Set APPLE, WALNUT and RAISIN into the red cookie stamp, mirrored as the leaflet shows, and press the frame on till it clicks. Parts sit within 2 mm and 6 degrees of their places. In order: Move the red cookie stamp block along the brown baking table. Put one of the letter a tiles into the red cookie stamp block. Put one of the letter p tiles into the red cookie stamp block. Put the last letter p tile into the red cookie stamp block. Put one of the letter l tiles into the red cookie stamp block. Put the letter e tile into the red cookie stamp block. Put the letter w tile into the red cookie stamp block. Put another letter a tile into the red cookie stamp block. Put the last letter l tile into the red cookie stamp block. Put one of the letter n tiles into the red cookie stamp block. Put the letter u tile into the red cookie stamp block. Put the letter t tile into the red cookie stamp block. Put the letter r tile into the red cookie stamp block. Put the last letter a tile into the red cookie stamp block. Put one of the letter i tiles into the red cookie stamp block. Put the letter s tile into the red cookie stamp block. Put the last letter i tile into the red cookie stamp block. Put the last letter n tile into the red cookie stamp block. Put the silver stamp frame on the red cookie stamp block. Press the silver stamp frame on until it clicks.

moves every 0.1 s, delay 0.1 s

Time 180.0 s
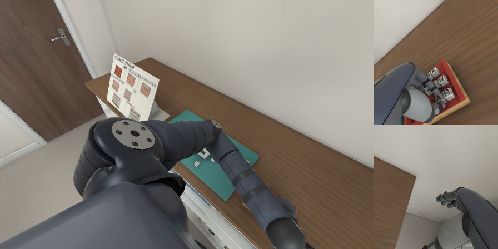C547 R621546250500600500585500552096t515488623i521606624m504606625r487607622l472604602e610530164 L577651288503600503432504427005t515467624i516440625m507455563r490457556l478458551e519601338 E559547

Lt500503500
Lt500501500i500499500
L500498500499500501500t500501500i500499500m500502503r500502503l501502503
L500490500498500502500i500499500m500501503r500501503l501503504
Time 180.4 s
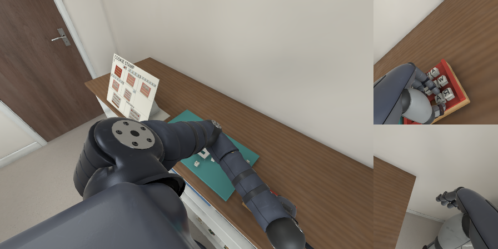C547 R621546250500600500585500552096t515488623i521606624m504606625r487607622l472604602e610530164 L577651288503600503432504427009t515470624i515437625m507455563r490457556l478458551e519601338 E559547

L501482502497501502500m500501507r500502506l500501504e504490506
L505483506498504502500m500500504r500501503l501502504
L509488512500509501500r500500502
L513488522500517500500m500500502r500500502l501501503
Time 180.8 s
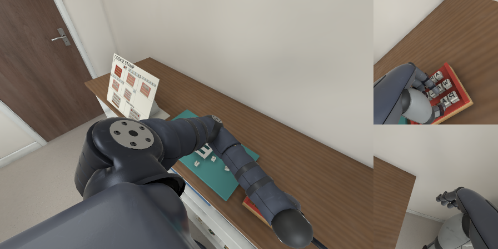C547 R621545250500600500585500552096t515488623i521606624m504606625r487607622l472604602e610530164 L578645289500600500430500428010t515470624i515436625m507456569r490459561l478460555e520597341 E559547

L516486533500524500500t500501501
L516486544499530500500m500500502r500500502
L512487552499535500500m500500502r500500502l500500502e456460539
L505490554500536500500m500500502e454460533
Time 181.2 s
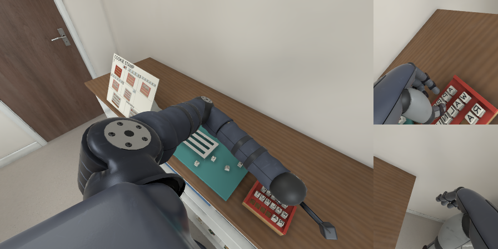C547 R621545250500600500585500552096t515488623i521606624m504606625r487607622l472604602e610530164 L585640302499600500410499457010t515471625i515436625m507457571r490459563l479461558e510585354 E559547

L498494552500535500500m499500502
L492498543499531499500m499500502r500501501e464470517
L488502535499527499500e474474511
L487504531499525500500
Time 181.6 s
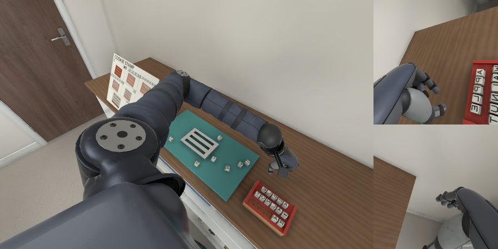C547 R621546250500600500585500552096t515488623i521606624m504606625r487607622l472604602e610530163 L584637324499600501400499507010t515471625i515436625m506457573r490459565l478461560e493570365 E559547

L486507527499524500500
L484510524500524500500
L482512522500525500500
L482514519500526500500
